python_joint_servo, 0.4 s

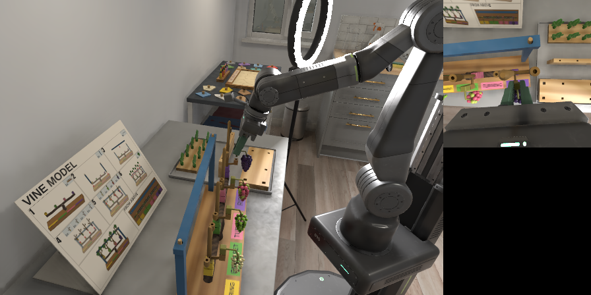R joints 29 11 101 0 51 -1, 392 -261 229, 27 -15 -95, -48 -88 0, 12. Torso joints 408. Base. Camera 742 434 692, -34 -79 -51, -93 37 4
arm.servo_j([0.514, 0.188, 1.756, 0.007, 0.882, -0.023])
arm.gripper.move(0.012)
torso.move(0.408)
base.move(0.000, 0.000, 0.000)

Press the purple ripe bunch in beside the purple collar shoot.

arm.servo_j([0.499, 0.189, 1.762, 0.001, 0.874, -0.003])
arm.gripper.move(0.000)
